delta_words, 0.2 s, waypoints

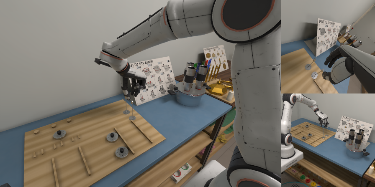R -44 390 651, 1 100 1, 57 -1 82, 27, tips 21 42 177, 33 91 178, 9 91 178, -14 57 94, -30 56 84. Base. Camera 571, 1 50 86, 100 -2 0

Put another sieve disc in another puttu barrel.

R down 9 tipaway 0t500500500i500500500m500500500r500501498l500500500 B500500500
